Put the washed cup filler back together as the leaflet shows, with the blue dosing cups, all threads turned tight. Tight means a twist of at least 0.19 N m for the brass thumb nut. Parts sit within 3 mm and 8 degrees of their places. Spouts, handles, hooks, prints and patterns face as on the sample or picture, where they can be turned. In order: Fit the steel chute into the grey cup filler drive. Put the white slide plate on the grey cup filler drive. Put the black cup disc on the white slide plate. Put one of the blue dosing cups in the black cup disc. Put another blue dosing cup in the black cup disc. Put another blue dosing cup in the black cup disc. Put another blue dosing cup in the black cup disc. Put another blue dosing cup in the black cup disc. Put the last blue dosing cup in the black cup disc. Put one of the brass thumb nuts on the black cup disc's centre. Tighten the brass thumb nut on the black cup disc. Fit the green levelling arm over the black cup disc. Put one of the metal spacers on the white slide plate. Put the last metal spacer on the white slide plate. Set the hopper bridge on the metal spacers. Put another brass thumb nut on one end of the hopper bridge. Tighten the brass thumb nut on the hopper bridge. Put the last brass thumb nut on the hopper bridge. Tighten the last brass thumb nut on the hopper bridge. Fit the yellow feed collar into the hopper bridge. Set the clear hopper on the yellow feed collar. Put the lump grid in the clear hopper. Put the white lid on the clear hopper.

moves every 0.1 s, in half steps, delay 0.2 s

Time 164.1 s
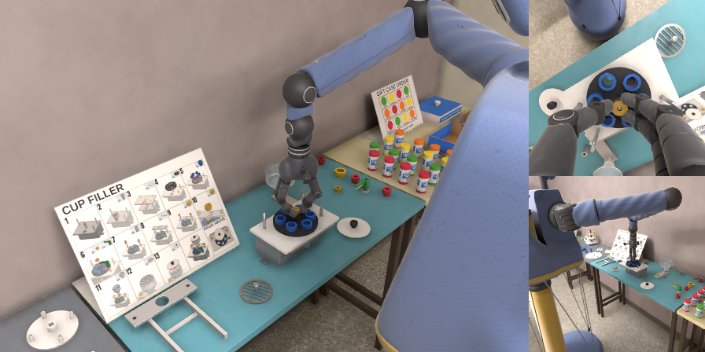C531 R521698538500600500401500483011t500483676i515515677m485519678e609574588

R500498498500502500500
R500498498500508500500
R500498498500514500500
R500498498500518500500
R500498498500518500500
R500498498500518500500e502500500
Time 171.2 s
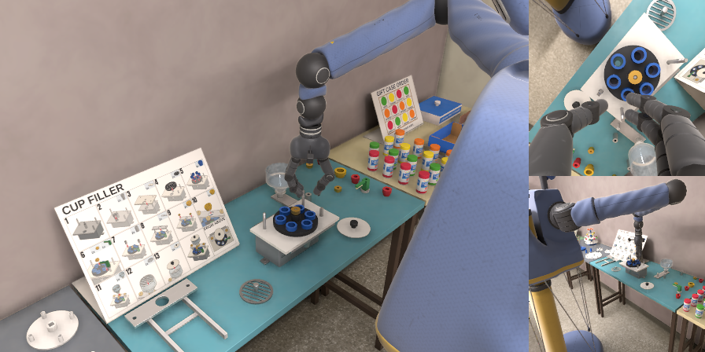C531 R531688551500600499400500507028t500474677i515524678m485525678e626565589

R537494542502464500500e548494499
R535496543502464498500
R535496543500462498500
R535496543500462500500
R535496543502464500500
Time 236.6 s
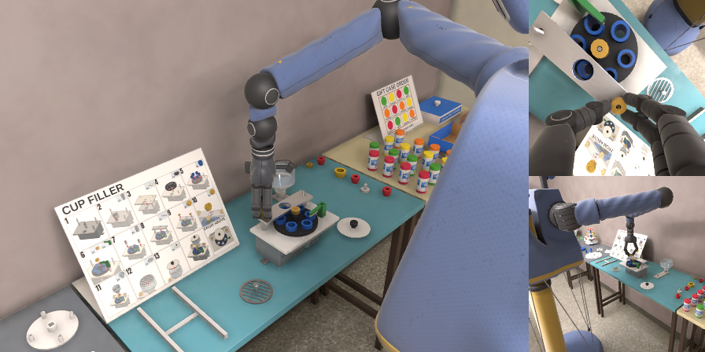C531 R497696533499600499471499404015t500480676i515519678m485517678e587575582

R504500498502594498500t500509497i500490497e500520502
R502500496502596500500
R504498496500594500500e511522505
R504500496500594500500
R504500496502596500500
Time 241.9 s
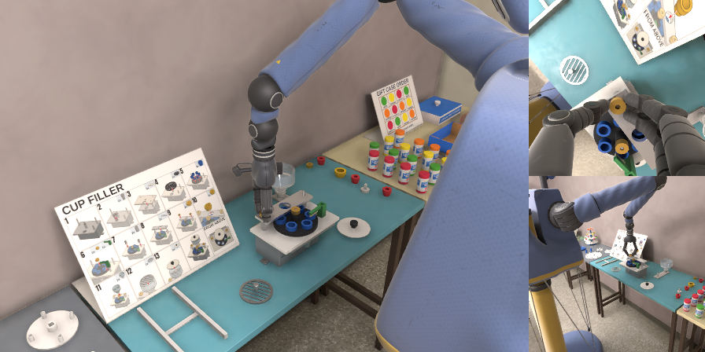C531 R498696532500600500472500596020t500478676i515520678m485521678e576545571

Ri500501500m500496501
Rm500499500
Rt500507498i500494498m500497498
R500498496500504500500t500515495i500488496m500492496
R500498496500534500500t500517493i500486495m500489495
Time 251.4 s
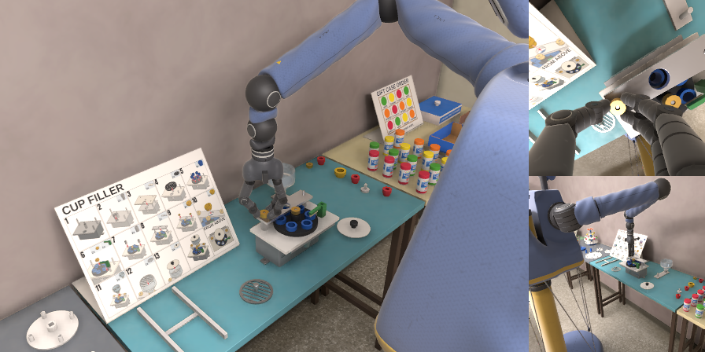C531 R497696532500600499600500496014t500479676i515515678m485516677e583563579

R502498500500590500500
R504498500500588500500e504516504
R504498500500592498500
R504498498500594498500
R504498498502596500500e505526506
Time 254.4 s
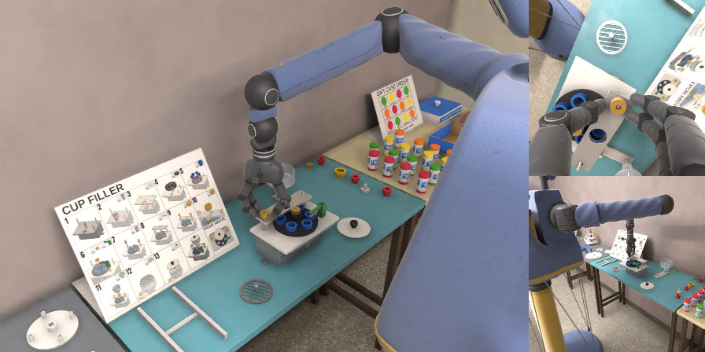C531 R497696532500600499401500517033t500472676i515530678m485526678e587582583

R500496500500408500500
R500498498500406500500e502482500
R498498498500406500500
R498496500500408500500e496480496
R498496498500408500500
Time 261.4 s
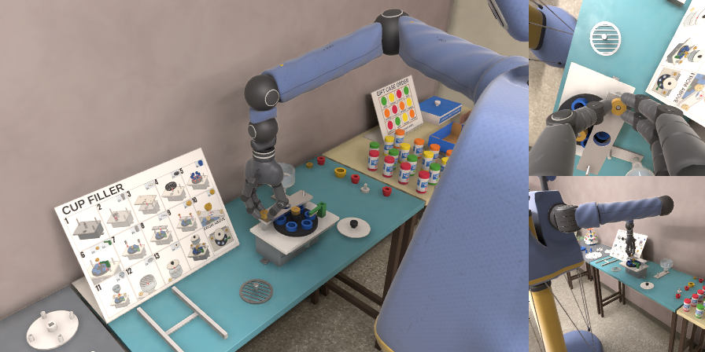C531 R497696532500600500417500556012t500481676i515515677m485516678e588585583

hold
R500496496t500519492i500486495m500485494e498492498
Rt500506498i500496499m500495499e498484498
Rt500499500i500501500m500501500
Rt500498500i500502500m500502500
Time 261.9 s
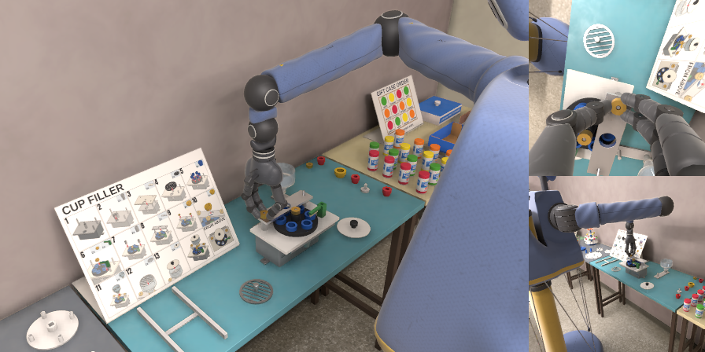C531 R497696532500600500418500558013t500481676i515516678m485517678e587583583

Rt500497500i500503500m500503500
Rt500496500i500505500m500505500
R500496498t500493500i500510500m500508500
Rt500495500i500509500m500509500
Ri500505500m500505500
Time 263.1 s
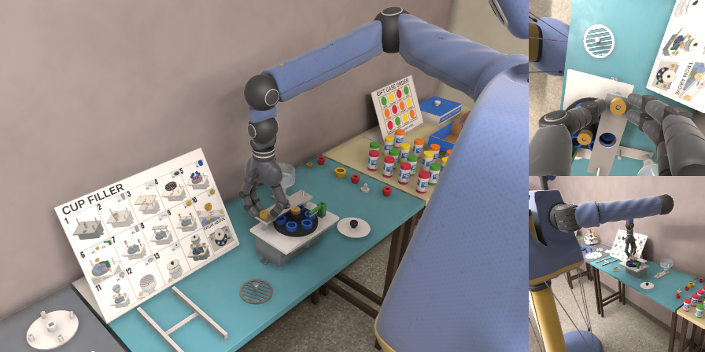C531 R497696532500600500418500558032t500472676i515527678m485527678e587582583

R502496500500438500500
R502498500500422500500e498480496
R500498498500412500500
R500496498500408500500
R500498498500406500500e498482496
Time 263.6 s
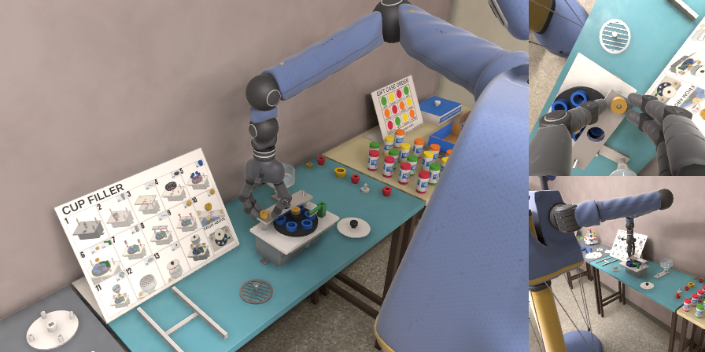C531 R498696533500600500401500512032t500472676i515527678m485527678e586573582

R498496500500406500500
R498496500500406500500e495478494
R498498498500408500500
R500498498500406498500
R498496498500406500500e493480493
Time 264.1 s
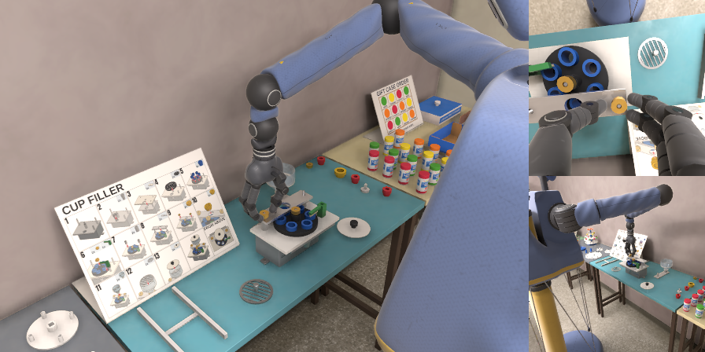C531 R498696533500600500428500430032t500472676i515527678m485527678e585567580

R498496498500410500500
R500496496500414500500e500498500
R500498496500412500500
R498500498500408500500t500501500i500499500m500499500
R498498498500406500500t500505500i500495500m500495500e491478491
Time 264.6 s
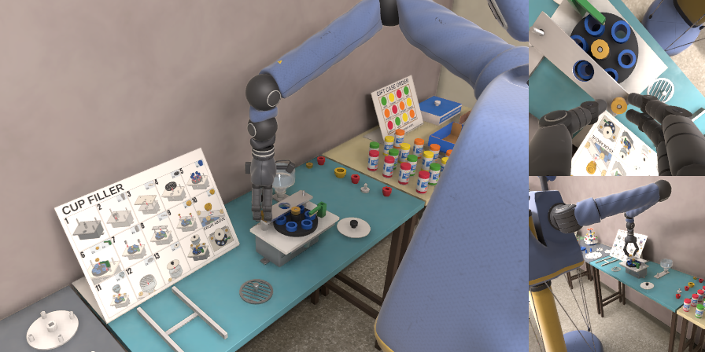C531 R497696533500600500507500400032t500472676i515527678m485527678e583564579

R497496494500404500500
R497496494500402500500t500504500i500495500m500495500
R500498496500402500500t500504500i500495500m500495500e493474491
R502500498500432500500t500504500i500495500m500495500
R500498496500472500500t500504500i500495500m500501500
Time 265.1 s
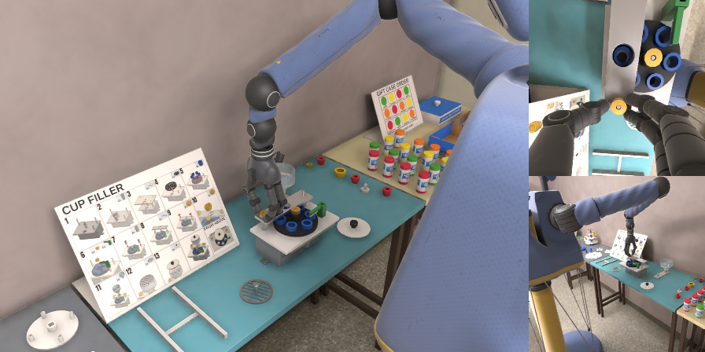C531 R496696533500600500583500444022t500477676i515521678m485521678e580556576

Rt500499500i500495500m500501500
Rt500502499i500499499m500497499
R500498498500502500500t500513495i500491496m500488496
R500498498500530500500t500523490i500484493m500480493
R500498498500568500500t500524489i500483493m500480492
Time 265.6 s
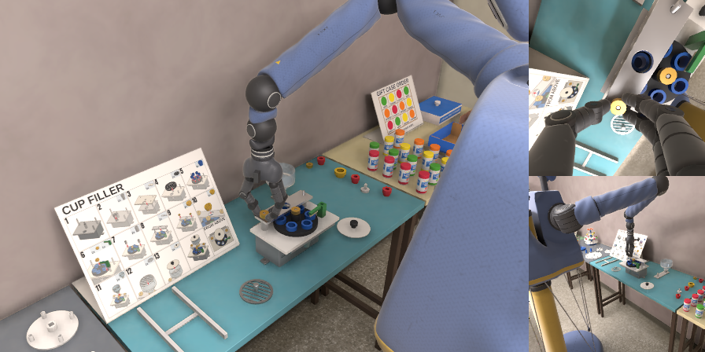C531 R497696533500600500593500463017t500479676i515517678m485520678e580555575

R502498500502590500500t500524488i500482492m500480492e511528513
R502496498502594500500t500526487i500481492m500479491
R502496498500594500500e511526511
R502496498500596500500
R502496498502596500500
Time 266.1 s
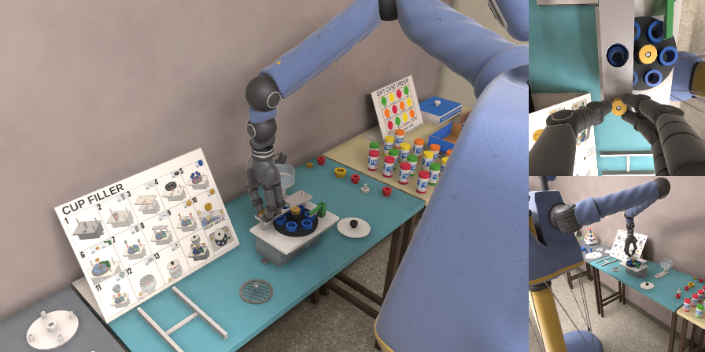C531 R497697533500600500548500412013t500482675i515516677m485518677e583562578

R502496498502596500500e507524507
R502496498502594500500
R500496498502596500500
R500496498500596500500e511526509
R500496498500596500500
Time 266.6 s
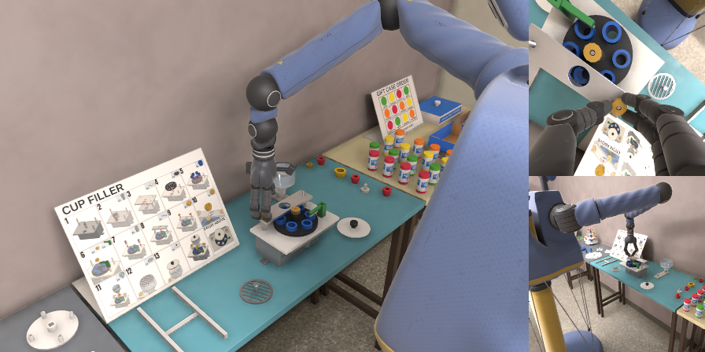C531 R498697533500600500461500408012t500482675i515516677m485518677e585569580

R500496498502596500500
R500496498502594500500e507520505
R500496498502596500500
R500496498502596500500
R500496498500592500500e504520504
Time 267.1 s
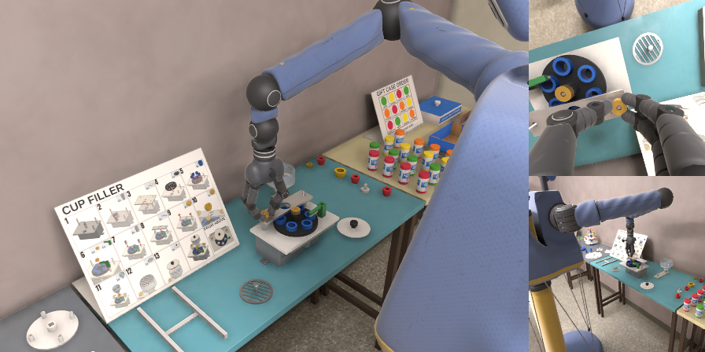C531 R498697532500600500403499475012t500482675i515516677m485518677e587575582

R500496500500574500500
R500498498500476500500
hold
hold
hold
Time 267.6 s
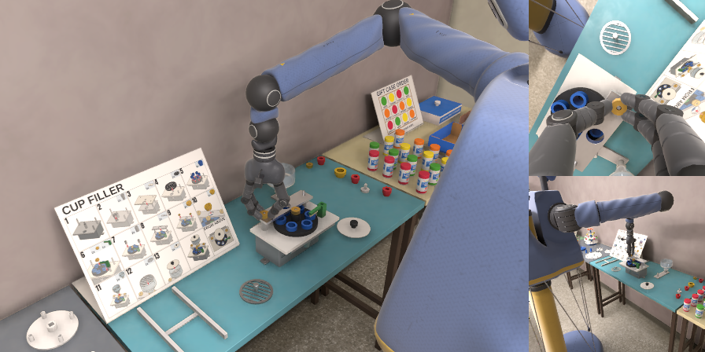C531 R498697532499600499401499511012t500482675i515516677m485517677e587578583

hold
R500496498502508500500e498492498
R500496498502516500500e496484496
R500496498500516500500e498480496
R500496498500516500500
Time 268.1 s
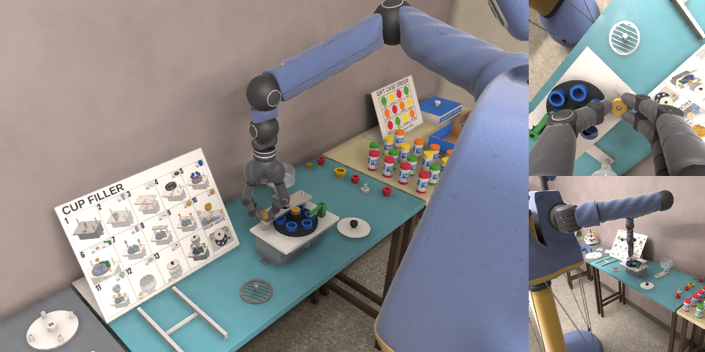C531 R498697532499600500401499513012t500482675i515516677m485518677e587576582

R500496498500518500500e498496498
R500496498500520500500
R500496498500520500500
R500496498500520500500
R500496498500520500500
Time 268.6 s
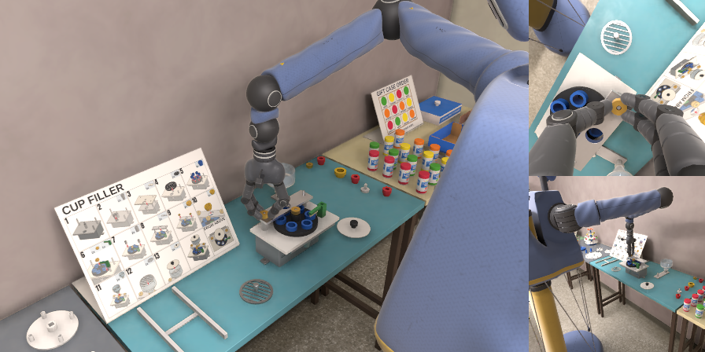C531 R498697532499600500404499529012t500482675i515515677m485518677e586574582

R500496498500518500500
R500496498500514500500
R500496498502512498500
R500496498502510498500
R500496498500508500500
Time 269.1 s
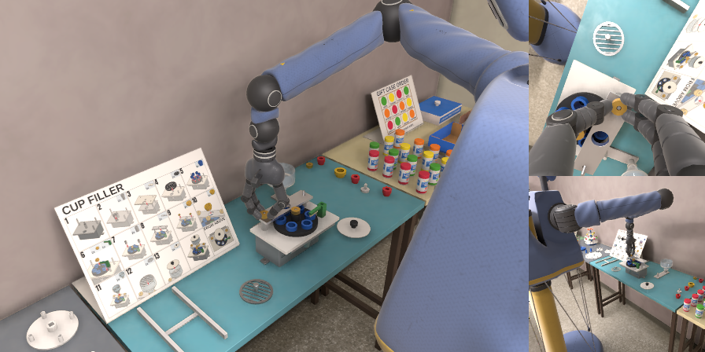C531 R498697532499600500409499542012t500482675i515515677m485518677e586575582

R500496498500508500500
R500496500500510500500e504496502
R500496498500510500500e502492500
R500496498500508500500
R500496498500508500500
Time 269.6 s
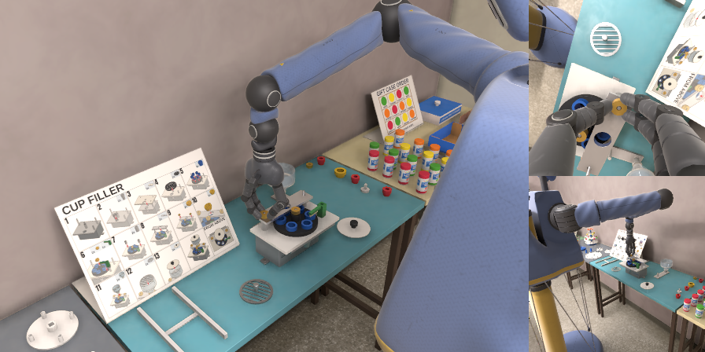C531 R498697532499600500412499547012t500482675i515514677m485519677e586574582

R500496498500510500500e498496498
R500496498500510500500e496492496
R500496498500510500500e496494496
R500496500500510500500
R500496500500510500500
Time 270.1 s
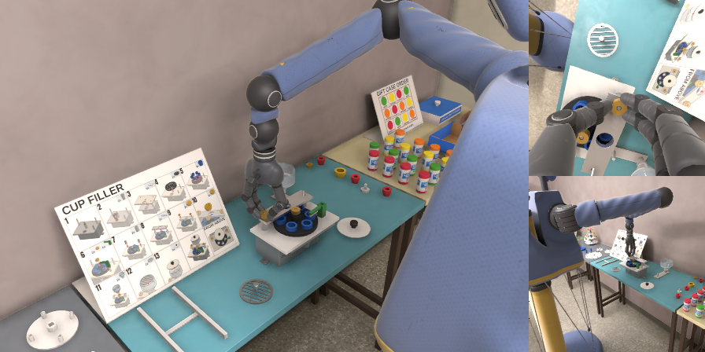C531 R498697531499600500415499552012t500482675i515514677m485519677e586572581

R500496498500510500500e496496496
R500496498500508498500e498492498
R500496498500508500500e496496496
R500496500500510500500e502494500
hold
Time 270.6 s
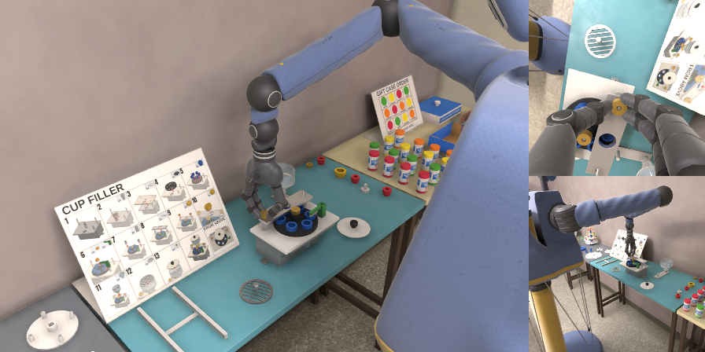C531 R498697531500600499418500557012t500482675i515514677m485519677e585571581

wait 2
R500494500t500513495i500491497m500488496
Rt500501500i500499500m500499500
Rt500499500i500501500m500501500
Rt500498500i500503500m500503500
Rt500497499i500504499m500503499
Rt500494500i500510500m500506500
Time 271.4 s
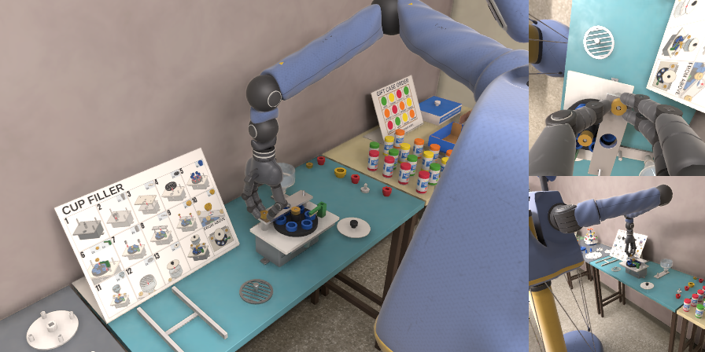C531 R497696531499600499419500559016t500479676i515515677m485521678e585570581

R502496498t500493500i500511500m500504500
Rt500496501i500511501
Ri500504501m500501500
hold
Ri500498500
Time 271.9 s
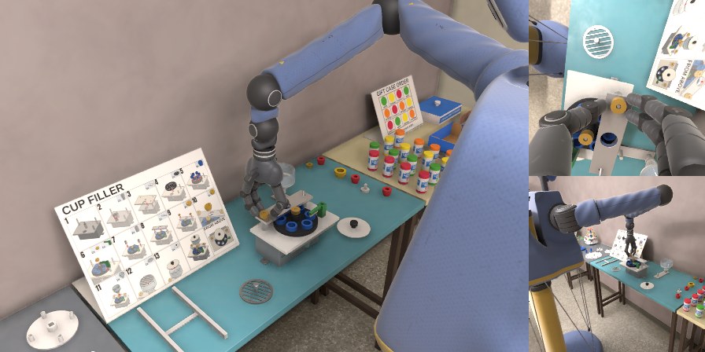C531 R498696532499600499420500560032t500472677i515528678m485526678e585570581

R499498494
hold
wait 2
R500496500
R500496502502494500500
R500496502502464500500
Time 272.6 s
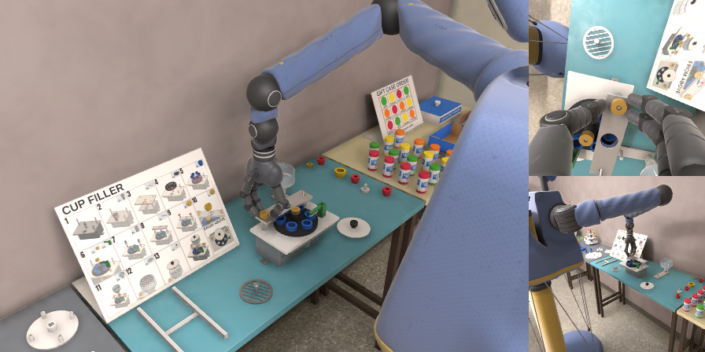C531 R497696531499600499420500560032t500472677i515527678m485526678e585570581

R500498500500430500500
R502498500500414500500e498486496
R502496498500414500500t500505500i500496500m500496500
R500496498500414500500t500506500e493478493
R500500500500414500500t500506500i500496500m500496500
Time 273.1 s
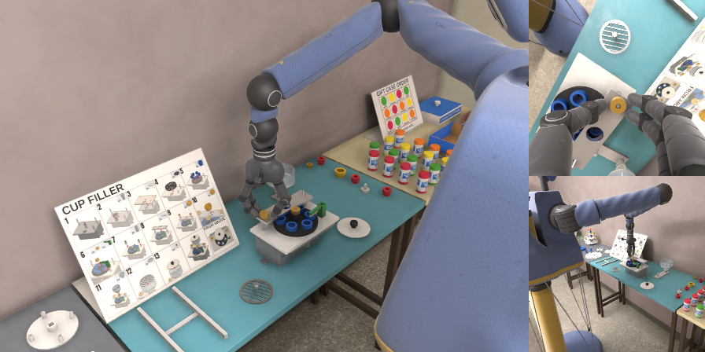C531 R498696533499600500401500511031t500472677i515527678m485526678e585566580

R498498498500412500500t500506500i500495500m500496500
R500498498500418500500t500506500m500496500e493482493
R498498498500452500500t500501499i500496500m500496500
R498498498500484500500t500502499i500499500m500501500
Rt500513495i500492497m500493498
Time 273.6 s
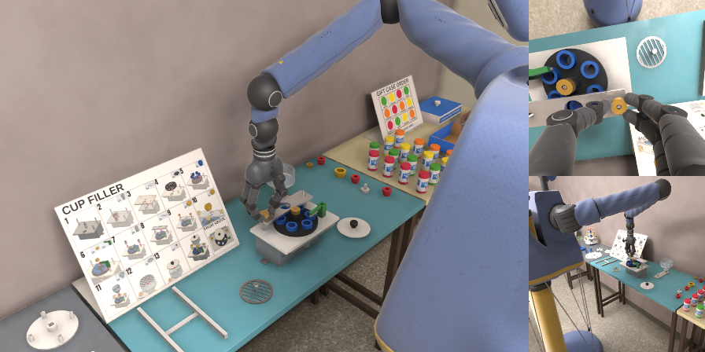C531 R498696533500600500421499439018t500480677i515521678m485520678e583560578

Rt500524490i500484494m500486495
Rt500530485i500478491m500480492
hold
Ri500477491m500481492
hold
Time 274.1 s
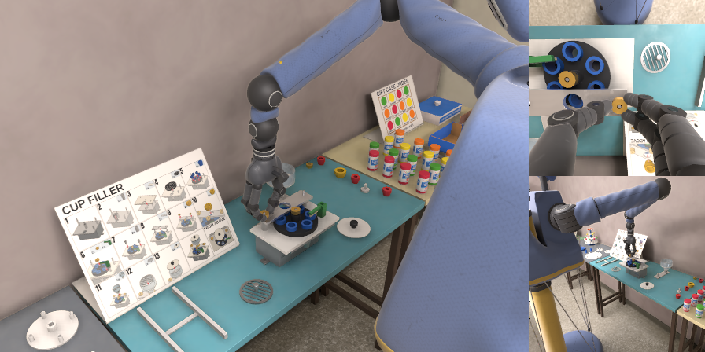C531 R498696533500600499423499437014t500482676i515520678m485518677e583561578

Rt500528486
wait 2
R499496494502508500500
R499496494502516500500
R499496494500518500500
R500496496500518500500
R500496496500518500500
R499496494500518500500
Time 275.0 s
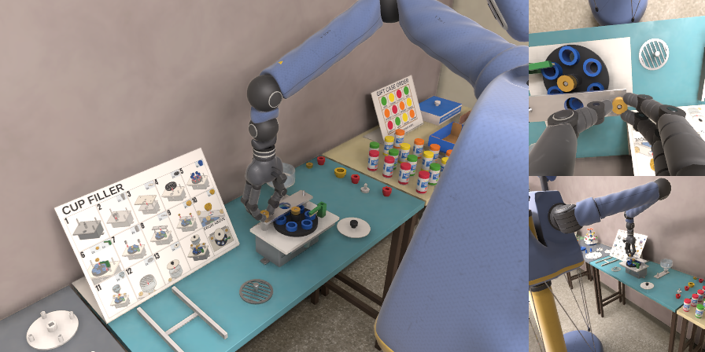C531 R498696533500600500416500445013t500482676i515519678m485517677e583562578

R498496496500520500500
R498496496500520500500
R498496496502518500500e500504502
R500496496502518500500
R498496496500520500500
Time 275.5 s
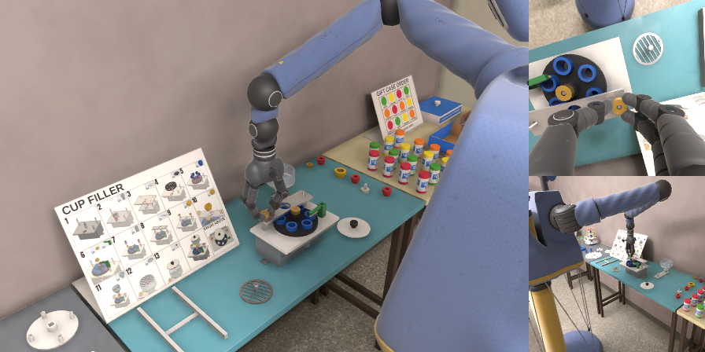C531 R498696533500600499408500460012t500483676i515517677m485518677e583563579

R498496498500520500500
R500496498500516502500i500483492m500480492
R498496498500512502500
R498496498500508500500
R498496498502508500500
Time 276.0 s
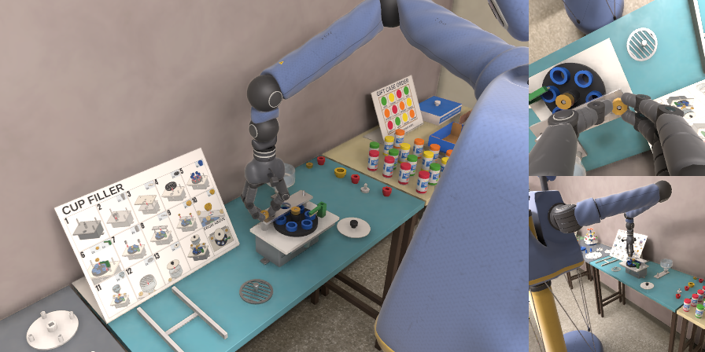C531 R498696532499600499403499474012t500483676i515516677m485519677e584565579

R498496498502508500500e498496498
R498496498500508500500
R498496498500510500500
R498496498500510500500
R498496498500508500500
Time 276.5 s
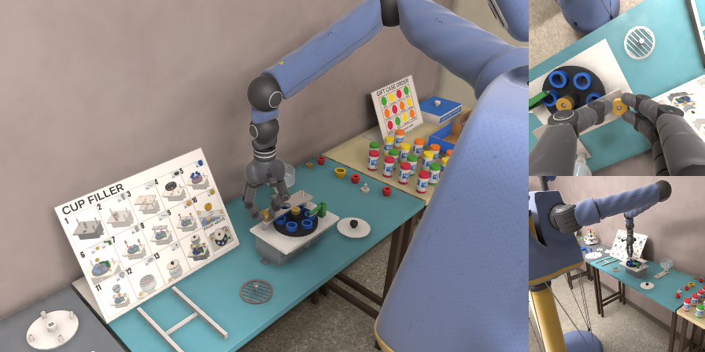C531 R498696532500600500402500479012t500483676i515516677m485519677e584564579

R498496498500508500500
R498496498500510500500
R500498498500500500500
hold
hold
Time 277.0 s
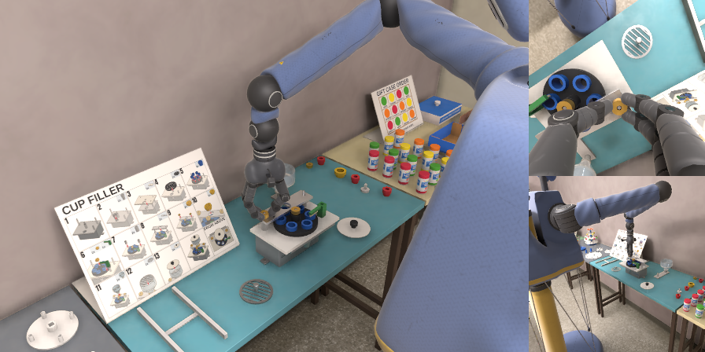C531 R498696532500600499401500484012t500483676i515516677m485519677e584565579

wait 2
Rt500526488i500484493
Rt500513495i500492497m500490497
Rt500499500i500500501m500500501
Rt500498500i500502500m500501500
Rt500498500i500503500m500503500
Rt500497499i500504499m500504499
Rt500494500i500506500m500506500
Rt500493500i500507500
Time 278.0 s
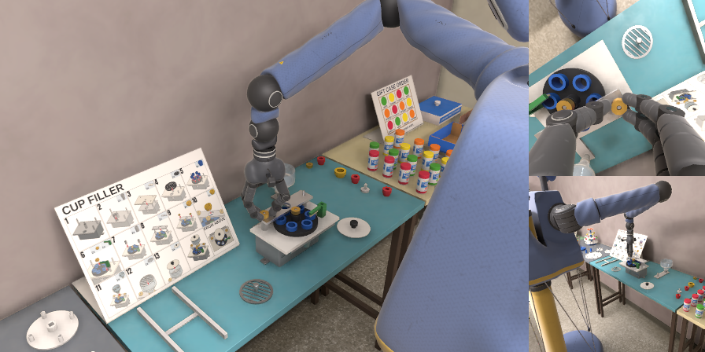C531 R498696532500600500402500483018t500480676i515519677m485521678e584565579

Rm500503501
Ri500502501
hold
Rt500502500m500499500
R500498496t500506499i500496499m500496499
Rt500499500i500501500m500501500
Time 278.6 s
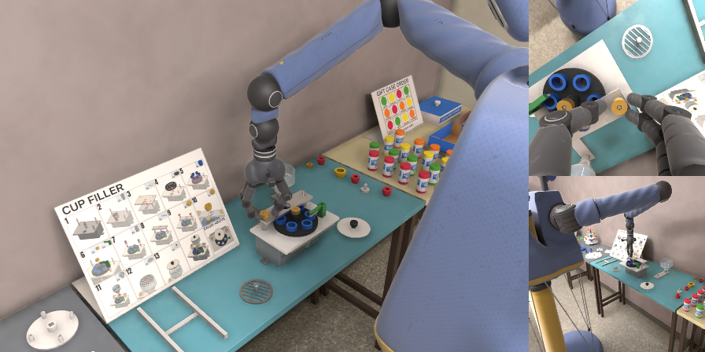C531 R498696532500600500401500483030t500473676i515526678m485525678e584565579

R502486498i500503500m500503500
R502466502500498500500t500495501e508478501
R509460525502494500500i500502500e523470506
R521468560502488500500e546478513
R531482583502484500500e564490519
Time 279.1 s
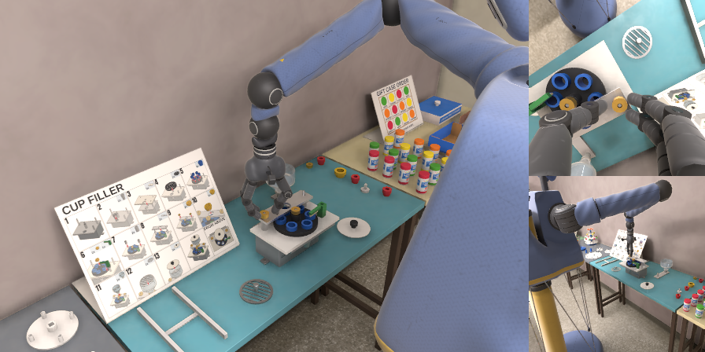C531 R498692533500600500402500482033t500472676i515527678m485527678e586560580

R532486593502484502500e566490517
R530492595504484502500e558494514
R530494595504482500500e554496512
R532494595504482500500e556498512
R532494595504484500500e551500511
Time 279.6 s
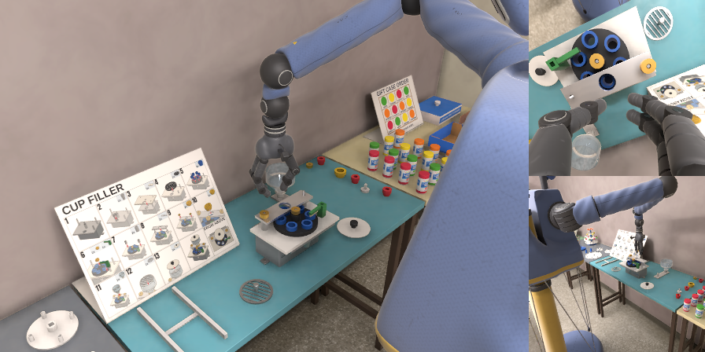C531 R506689558499600502406499467034t500471677i515527678m485527678e603557584

R532496593504484502500e547502509
R532498595504484502500e545502507
R534498595504484500500e539502506
R532496595504482500500e535502504
R530496595504482502500e537510506
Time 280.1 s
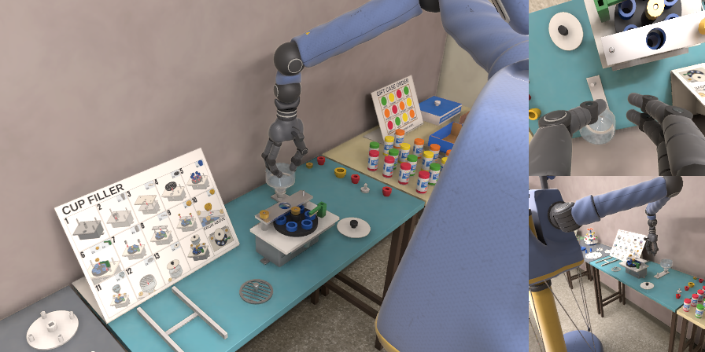C531 R515688585498600504412500452034t500471677i515527678m485527678e617556586

R532496593506484501500e541534512
R534496595506484499500
R532498595504484502500
R532496595504484502500
R532496595504482502500e519526506
